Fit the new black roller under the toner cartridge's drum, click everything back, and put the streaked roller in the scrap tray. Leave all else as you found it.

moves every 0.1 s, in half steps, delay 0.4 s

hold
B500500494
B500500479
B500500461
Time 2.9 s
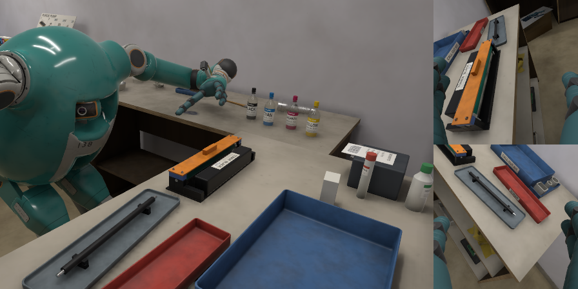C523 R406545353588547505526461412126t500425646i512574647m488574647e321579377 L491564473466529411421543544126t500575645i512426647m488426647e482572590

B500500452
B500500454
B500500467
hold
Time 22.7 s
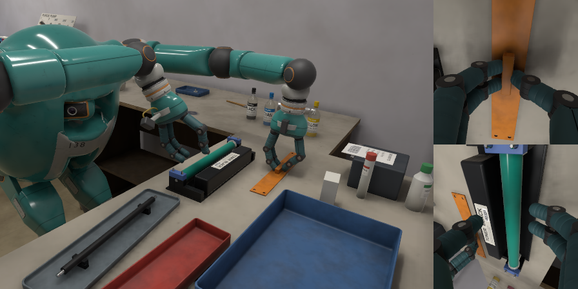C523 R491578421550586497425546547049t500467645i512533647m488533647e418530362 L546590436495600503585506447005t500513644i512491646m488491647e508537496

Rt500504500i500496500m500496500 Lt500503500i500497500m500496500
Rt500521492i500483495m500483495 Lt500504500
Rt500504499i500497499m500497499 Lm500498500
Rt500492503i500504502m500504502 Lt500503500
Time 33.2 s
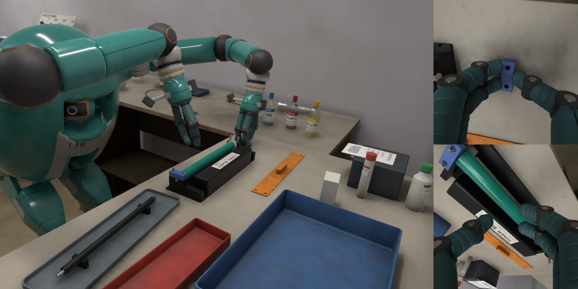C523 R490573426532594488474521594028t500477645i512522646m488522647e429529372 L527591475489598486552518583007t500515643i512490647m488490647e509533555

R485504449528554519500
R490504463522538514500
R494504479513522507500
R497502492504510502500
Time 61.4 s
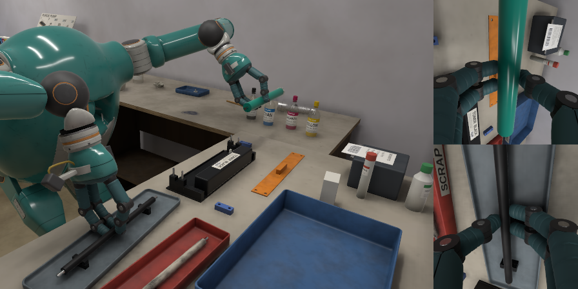C523 R461590365530594486415533540006t500487645i512511646m488511646e373532348 L533558466561570464560429463016t500520646i512486644m488487644e504520562

R523442546495502494500
R531450563495502492500e555482509
R540464580493504489500
R550478595491504487500
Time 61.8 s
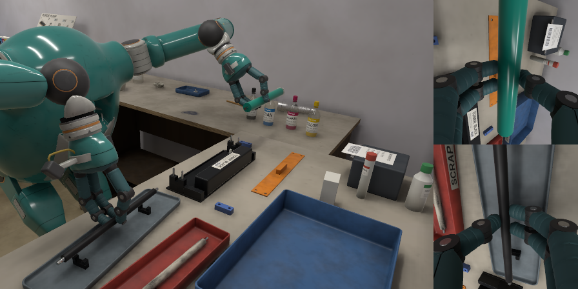C523 R462584367530594486415534540006t500487645i512510646m488511647e374531348 L533558466561570464560429463016t500520646i512486644m488487644e504520562

R555490605491504487500 L500500500
R555494607493506489500
R555498607500506496500e616494553
R557502605504506504500
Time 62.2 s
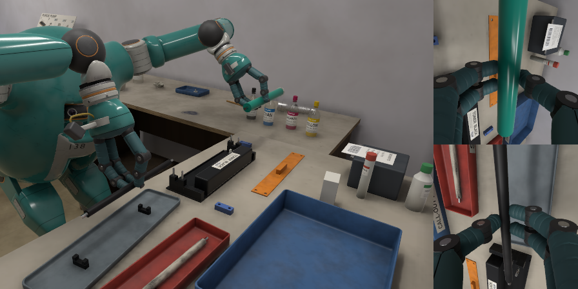C523 R468573380536591481418540540006t500487645i512510646m488511647e385528349 L533558466561570464560429463016t500520646i512486644m488487644e504520562

R559504605509506509500
R557508605511504513500
R552510597511504513500
R545514586509504511500
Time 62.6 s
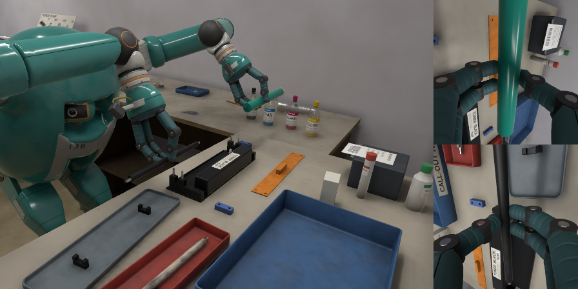C523 R480572402541588475423548542006t500487645i512510646m488511647e411528358 L533558466561571464560429463016t500520646i512486644m488487644e504520561

R535514565505502508500
R522514542504500504500
R512508521
hold
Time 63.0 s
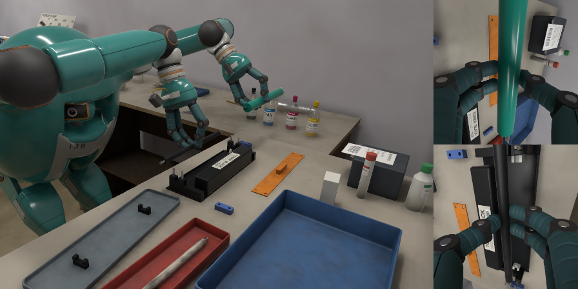C523 R493574427531593481420536548006t500487645i512510646m488511647e435529379 L533558466561571464560429463016t500520646i512486644m488487644e504520561

R500500502500500500500
hold
hold
R504508496504498498500
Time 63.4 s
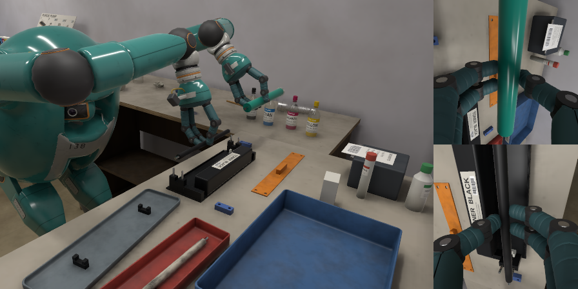C523 R498576435528594483420533550006t500487645i512510646m488511647e439530384 L533558466561570464560429463016t500520646i512486644m488487644e504520562

R507518493506498495500
R509526491508498495500
R509530493508498495500
R506532495508498497500
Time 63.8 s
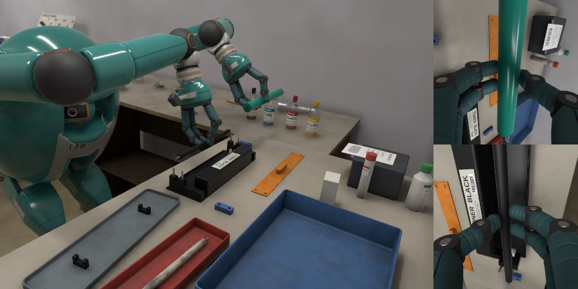C523 R498577436528594482420533550006t500487645i512510646m488511647e440530384 L533558466561570464560429463016t500520646i512486644m488487644e504520562

R502528496506498497500
R498520496
R493512495
R493506495
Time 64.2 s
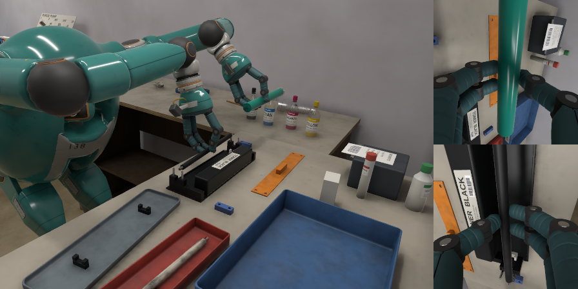C523 R500582434531594488420533550006t500487645i512510646m488511647e438535381 L533558466561570464560429463016t500520646i512486644m488487644e504520562

R496504496498500500500
R500508498494502503500
R504514498492504505500
R506516499492504505500i500488495m500486494
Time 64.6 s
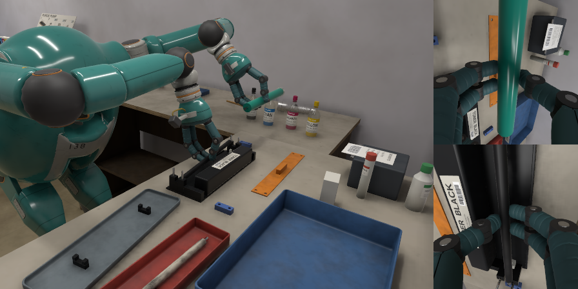C523 R499587433532594491420533550006t500487645i512510646m488511647e436538378 L533558466561570464560429463016t500520646i512486644m488487644e504520562

R504514500492502505500
R502510500
R502508500
hold
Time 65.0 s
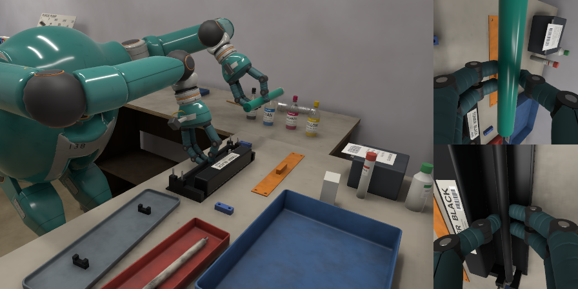C523 R499589432530594486420533550006t500487645i512510646m488511647e438538380 L533558466561570464560429463016t500520646i512486644m488487644e504520562

R500502502
hold
R500502500
Rt500512495i500491497m500490496
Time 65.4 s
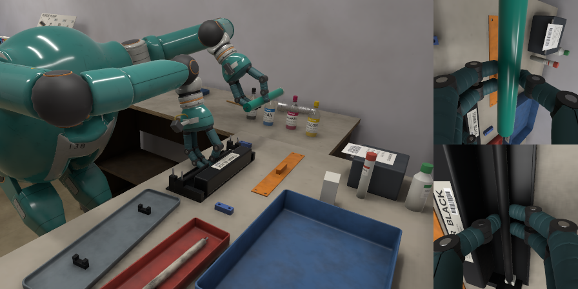C523 R500591432528594484420533550006t500487645i512510646m488510646e439539382 L533558466561570464560429463016t500520646i512486644m488487644e504520562

Rt500504499i500497499m500497499
Rt500499500i500501500m500501500
Rt500498500i500502500m500502500
Rt500498499i500504500m500504500
Rt500498499
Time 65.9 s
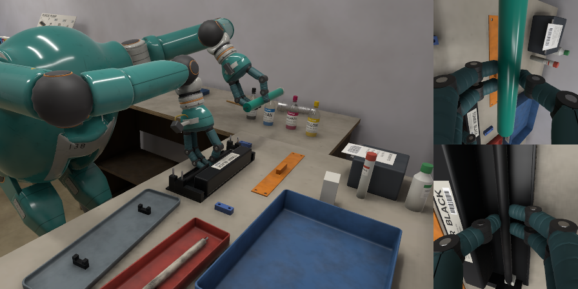C523 R500591432529594484420533550006t500487645i512510646m488510646e439539382 L533558466561570464560429463016t500520646i512486644m488487644e504520562

hold
Rt500501500i500504501m500504501
Rt500501500i500504501
R498498500i500505501m500504501
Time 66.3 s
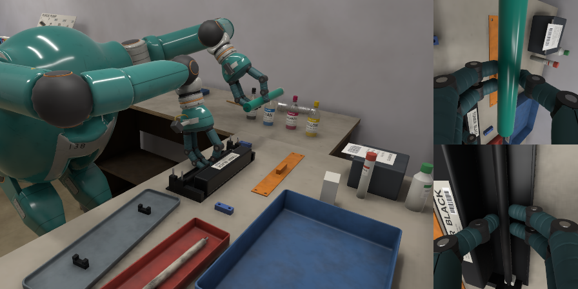C523 R500591433529594484420533550010t500484645i512511646m488511646e439539382 L533558466561570464560429463016t500520646i512486644m488487644e504520562

R496492502m500504501
R494480505m500504501e500480502 Li500515493m500514494
R490468505500502500500i500502501m500501501
R488454503m500501500
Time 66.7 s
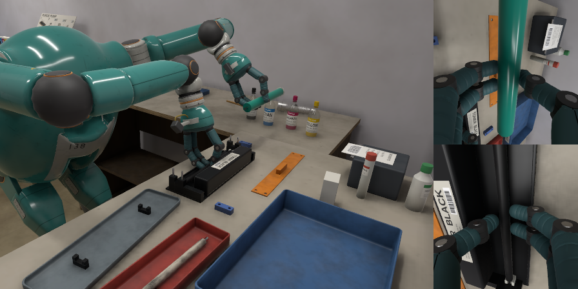C523 R500591432529594484420533550012t500484645i512512645m488513646e439539382 L533558466561570464560429463016t500520646i512486644m488487644e504520562

R486448499500504500500t500499501
R488446483504514500500
R492450461508526499500
R501462432514542499500
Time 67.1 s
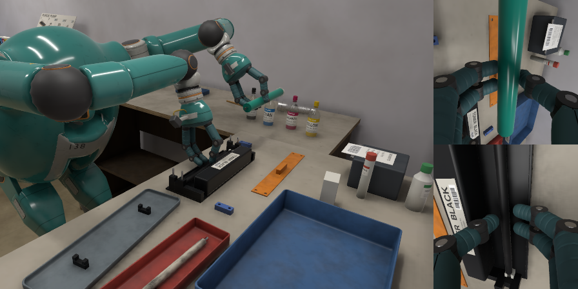C523 R499587433528594483420533550016t500484645i512516646m488516647e439536382 L533558466561571464560429463016t500520646i512486644m488487644e504520562

R505476409518556498500
R508486399520566498500
R508492399520570500500 L498500498
R507498409518566502500 L493504493
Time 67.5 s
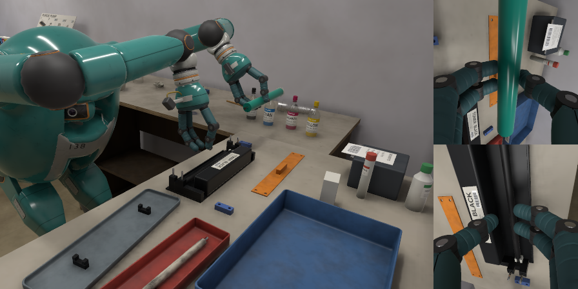C523 R496576429527595483426532559017t500483646i512517647m488517647e436530379 L533558466561570464560429463016t500520646i512486644m488487644e504520562

R506500417517562504500 L484510483502500502500
R506502423515560507500 L465520467505500506500
R507502429513558507500 L447528449505500510500
R507504431511556509500 L435534434505500512500
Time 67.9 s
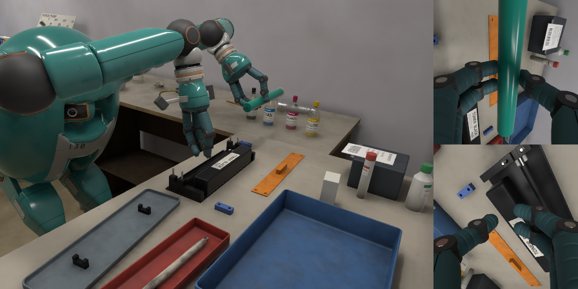C523 R497572409521597486462521590017t500483646i512517647m488517647e429531371 L532558466561570464560429463016t500520646i512486644m488487644e504520561

R505504431513554509500 L430538429507500511500e526502397
R506504435513552507500 L428540429509500511500e517498388
R504504439511548507500 L428536429509500511500
R504502457507536505500 L433528430507500513500
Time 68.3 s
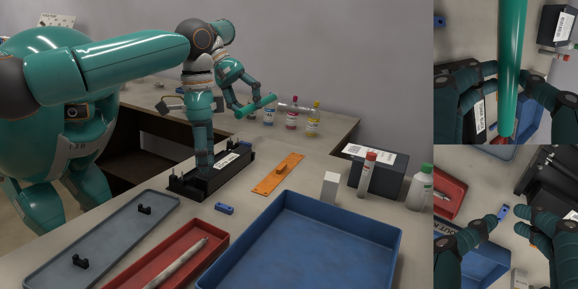C523 R499572392511599490506509599017t500483646i512517647m488517647e426532368 L525562459558574466562432461016t500520646i512486644m488487644e508520552

R503500474504522504500 L437522430508500517500
R501500486502510502500 L441516434510502517500
L446514439510502515500
L459510454507500511500
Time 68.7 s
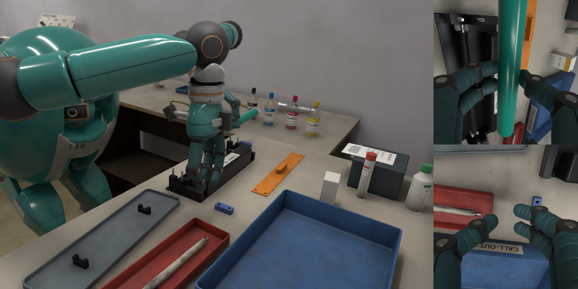C523 R500573378501600497543502590017t500483646i512517647m488517647e427532369 L510570444552580470568440457016t500520646i512486644m488487644e512521529

L473506471503500508500
L489502487
L498500496
hold
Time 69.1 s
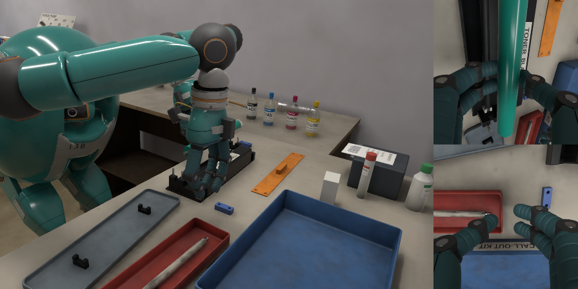C523 R500574374499600500552501585017t500483646i512517647m488517647e427532369 L497575430542588476574452453016t500520646i512486644m488487644e510522509

hold
L500510498
L502520496496500502500
L502524496494500505500
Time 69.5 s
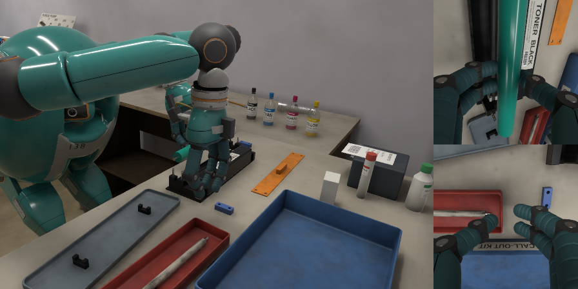C523 R500573374499600499552501585017t500483646i512517647m488517647e427532369 L493575426539589477576455452016t500520646i512486644m488487644e509523504

L504524498494500505500
L504522500496500502500
L506518499496500500500
L506510501498500500500
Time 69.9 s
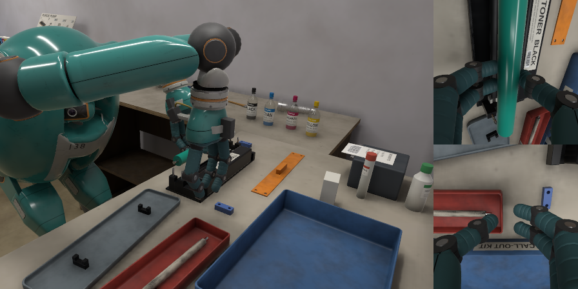C523 R500574374500600499552501585017t500483646i512517647m488517647e427532369 L493578425537589476576455453016t500520646i512486644m488487644e509524504

L505506506
L503506506502500500500e498494500
L500510502504500498500
L500510500506500495500
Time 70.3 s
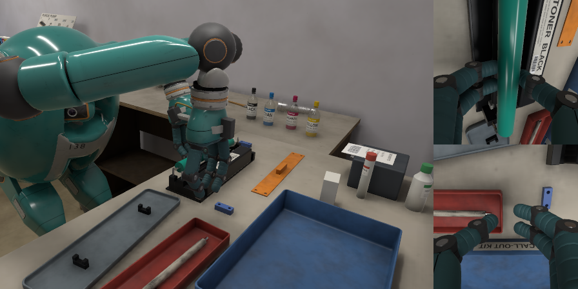C523 R500574374500600499552501585017t500483646i512517647m488517647e427532369 L494583425536589473577455455016t500520646i512486645m488487644e510528505

L500512500506500495500
L500512498504500498500
L498510498504500500500
L498510498
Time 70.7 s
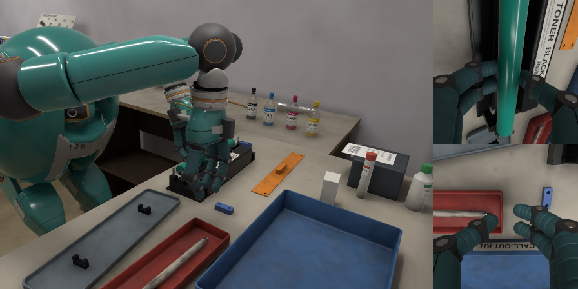C523 R500574374499600499552501585017t500483646i512517647m488517647e427532369 L495584425537589474577455454016t500520646i512486644m488486644e510528506

L500508500
L500504500
hold
hold
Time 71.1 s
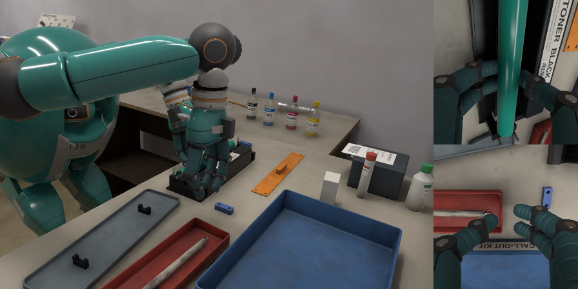C523 R500573374500600499552501585017t500483646i512517647m488517647e427532369 L495587425538590477576456452016t500520646i512486644m488486644e510529503

Rt500496500i500503500m500503500 L500500500t500489496i500508497m500507497
Lt500499500i500501500m500501500
Lt500502500i500499500m500499500
Lt500502500i500497500m500498500
Lt500502500m500497500
Lm500498500
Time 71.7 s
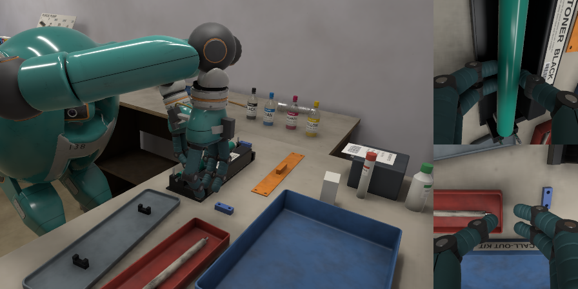C523 R500573374499600499552501585018t500482646i512517647m488517647e427532369 L495588425538590477576456452017t500520646i512486644m488486645e510529503

Lm500499500
Lt500501499i500499500m500499500
Lt500500499i500498501m500498501
Li500497501m500497501
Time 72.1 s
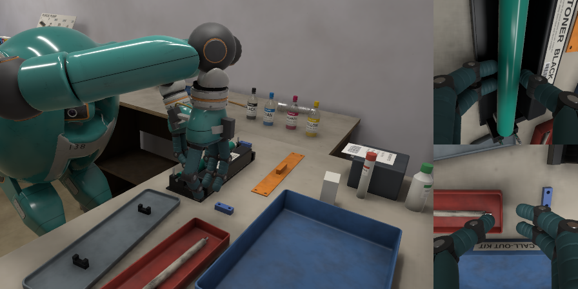C523 R500574374499600499552501585024t500479646i512520647m488520647e427532369 L495588425538590477576456452022t500523647i512484645m488484645e510529503

L498498500i500497501m500497501
L496492502
L492482505i500498501m500498501
L489472507t500499500
L485462512500496500500
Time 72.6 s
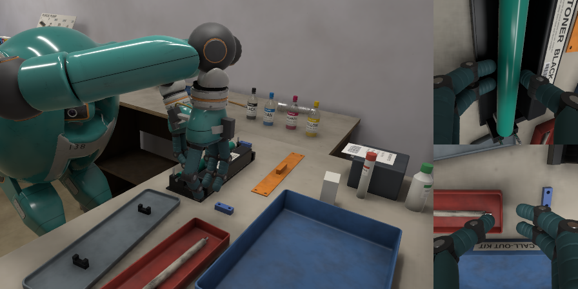C523 R500573374499600499552501585024t500479646i512520647m488520647e427532369 L495588425538590477576456452026t500523646i512481646m488481646e510529503

L488450519498492502500
L502450536497480510500
R502500502 L526458558494462519500
R507504509 L550472573490444525500
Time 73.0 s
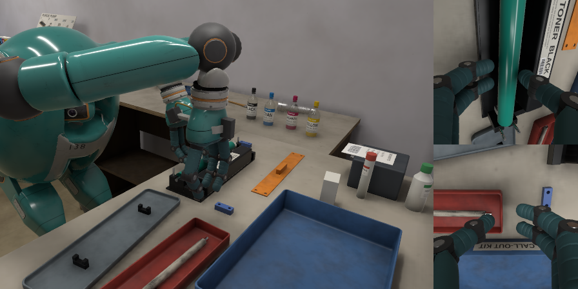C523 R500573374499600499552501585024t500479646i512520647m488520647e427532369 L493583426538590477576456452027t500523646i512479646m488479647e509527503

R512510519 L567482584489432531500e514498599
R519518530 L571490585491426533500e508498600
R526522542 L569494584493424531500
R529526545 L564500578497422528500
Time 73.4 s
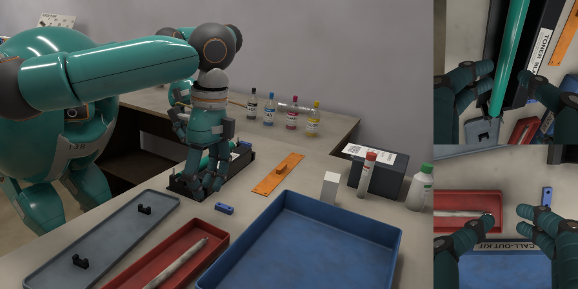C523 R500574374500600499552501585024t500479646i512520647m488520647e428532369 L495573436534592482588462471027t500523646i512479647m488479647e510523510

R527524546 L559504570500422524500
R522520538 L557510565502424522500
R517514526 L552516561502430520500
R510508515 L546522556502442518500e494508541
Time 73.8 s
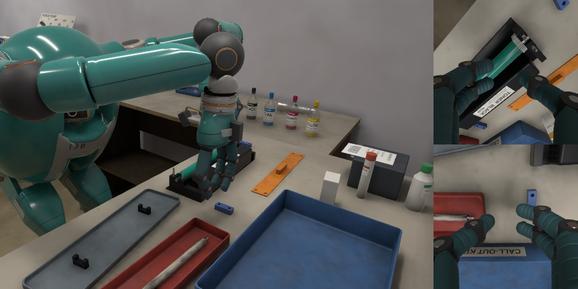C523 R505578382499600499552501585024t500479646i512520647m488520647e431534373 L510571454519598490595484526027t500523646i512479647m488479647e512523531

R505504506 L539532546501456512500e495508531
L530534535503472508500e496510524
L518528522502484504500e498508516
L509518511500492502500
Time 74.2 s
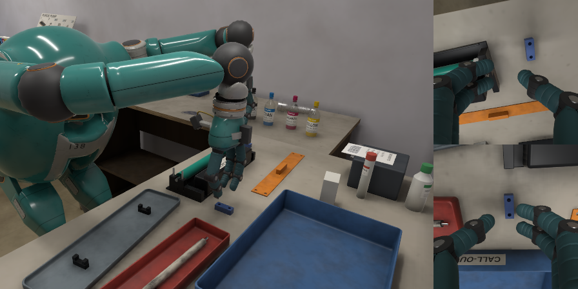C523 R509581389499600499552501585024t500479646i512520647m488520647e436536378 L521574468505600498569498572027t500523646i512479647m488479647e511525542

L505508506
hold
hold
hold
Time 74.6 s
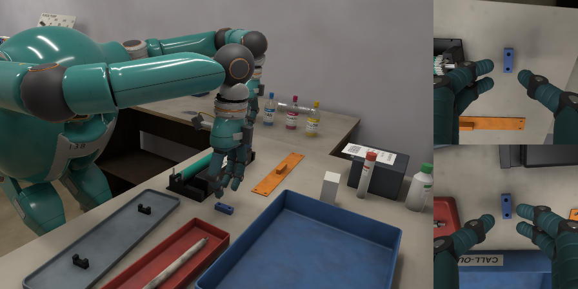C523 R509582389500600499552501585024t500479646i512520647m488520647e436536379 L526580475500600500554500584027t500523646i512479647m488479647e510527548

R500506500 L500506500t500497499i500502499m500502499
R500514500 L500514500t500493498i500505499m500505499
R500524500 L500524500t500497499i500502499m500502499
R502530500 L498530498t500501501i500500501m500500501
R502532500 L498532500t500503501
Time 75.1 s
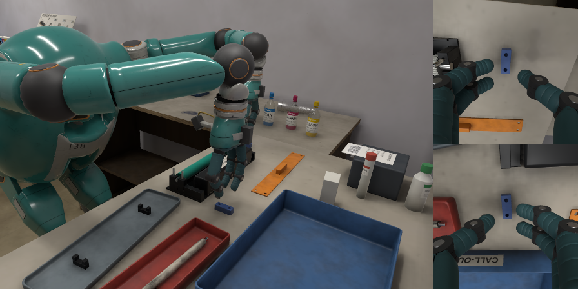C523 R509582389500600499552501585024t500479646i512520647m488520647e436536379 L527581475500600499554501584027t500522646i512479647m488479647e510527548

R502528502 L500528500502500498500
R500522502 L500522500
R500518500 L500518500500500500500
R500514500 L500514500
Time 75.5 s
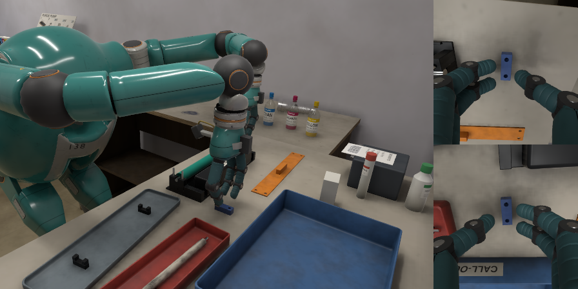C523 R509588389499600499552501585024t500479646i512520647m488520647e436539378 L527587475500600500554500584022t500520645i512480647m488480647e511530549

R500508500 L500510500
R500504500
Li500499500m500499500
hold
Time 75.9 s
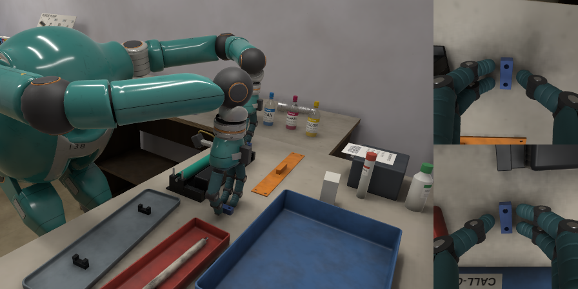C523 R509592389500600499552501585024t500479646i512520647m488520647e436541378 L527591475500600500554500584024t500521645i512480647m488480647e511531548

hold
Rt500506500i500495500m500495500 Lt500495500i500504500m500505500
hold
Rt500506500i500495500m500495500 Li500505500
Rt500506500i500495500m500495500 Lt500495500i500505500m500505500
Rt500506500i500495500m500495500 Li500505500m500505500
Rt500501500i500494500m500498500 Lt500495500i500505500m500505500
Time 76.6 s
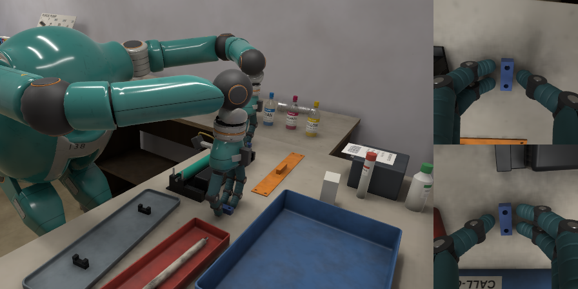C523 R509592389500600499552501585022t500480646i512519647m488519647e436541378 L527591475500600500554500584022t500520645i512481646m488481647e511531549

Rt500506497i500496498m500496498 Lt500497499i500502499m500502499
Rt500512494i500492496m500492496 Lt500491496i500506497m500506497
Rt500517492i500490495m500489495 Lt500486493i500510495m500510495
Lt500485493i500511495m500511495
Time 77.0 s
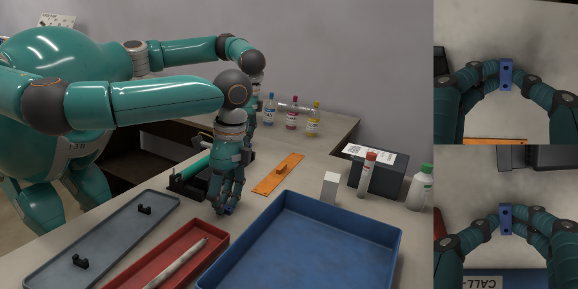C523 R509592389499600499552501585011t500485646i512514647m488514647e436541378 L527591475500600500554500584012t500515646i512486647m488486647e511531548

R500498500i500489496m500489496 L500498500i500511496m500511496
R500492500 L500492500
R498478500 L500474498
R496462502 L499454494
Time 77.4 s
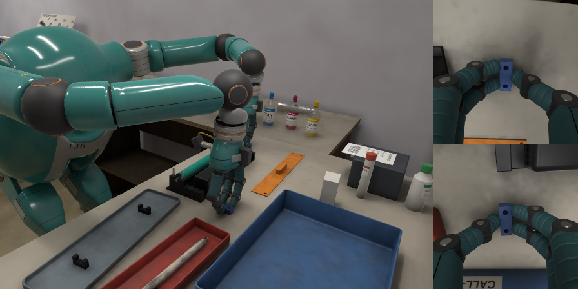C523 R509592389499600499552501585009t500487645i512513646m488513646e436541378 L527591475500600500554500584009t500513645i512487646m488487646e511531549

R491448507 L499438486
R485438510 L494434479e500470478
R477438512 L493440467
R468452519 L489458453
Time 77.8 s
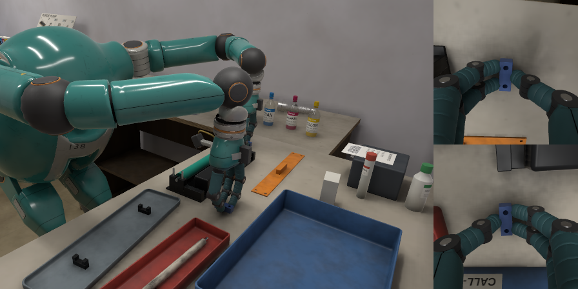C523 R509590389499600499552501585009t500487645i512513646m488513646e436540378 L527589475500600500554500584009t500513645i512487646m488487646e511531548

R458470526e477478476 L488480443
R451486529e467474469 L488492437
R447496531 L489496447
R451498531 L490498461498500498500
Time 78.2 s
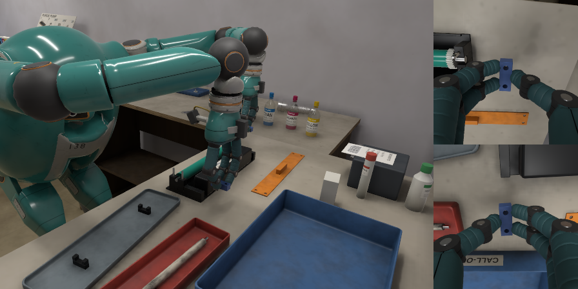C523 R506578391500600499552501585009t500487645i512513646m488513646e434534376 L526576471500600500554500584009t500513645i512487646m488487646e511525544

R458500526e480490482 L494502479
R472498517e483480490 Le500502496
R483498510e491486495
Re496492498
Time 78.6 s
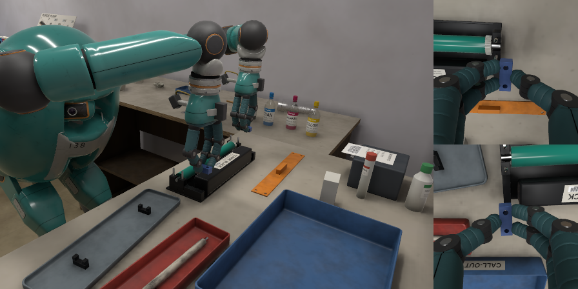C523 R495574398500600499552501585009t500487645i512513646m488513646e427530369 L523573457500600500554500584009t500513645i512487646m488487646e513524530

R500498502
L500502500
hold
R496502502 L496502502
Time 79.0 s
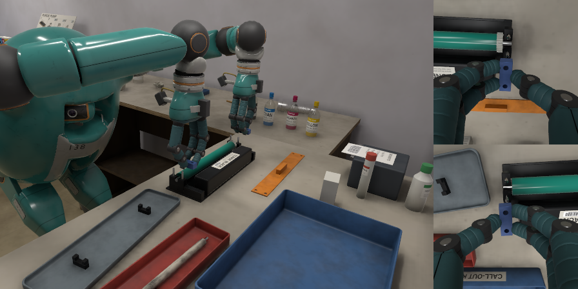C523 R489574401499600499552501585009t500487645i512513646m488513646e424528367 L522573456501600500554500584009t500513645i512487646m488487646e513524529

R489506507502500498500 L489506509498500500500
R481510512502500496500 L483510514496500502500
R477512514504500496500 L480512516496502502500
R479514512504498496500 L480512516496502500500
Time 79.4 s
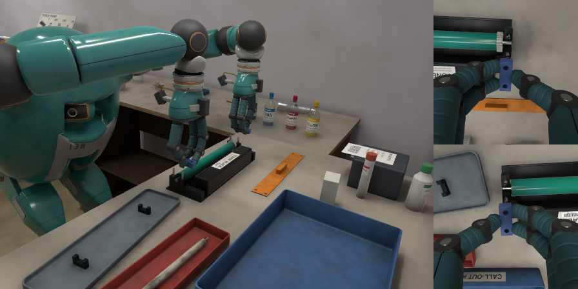C523 R489573402500600499552501585009t500487645i512513646m488513646e424527367 L522573456501600499554500584009t500513645i512487646m488487646e512524529

R485514508 L485512512
R493512507502500498500 L493512507
R498510502 L496512502500500502500
R500512500 L500512500
